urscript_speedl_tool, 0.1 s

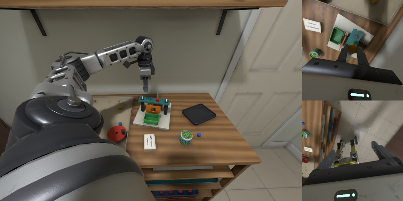R 365 134 -40, 0 100 0, 60 0 -80, 110. L -29 312 527, 0 100 0, -8 0 100, 28. Base. Head 53 37. Camera 500, 0 60 80, 100 0 0

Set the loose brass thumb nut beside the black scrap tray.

speedl(in_tool([0.000, 0.000, 0.000, 0.00, 0.00, 0.00]), a=5) # right
rq_move(0) # right
speedl(in_tool([-0.232, -0.054, -0.014, 0.00, -0.01, 1.79]), a=5) # left
rq_move(255) # left
set_base([0.000, 0.000, 0.00])
set_head([0.00, 0.00])
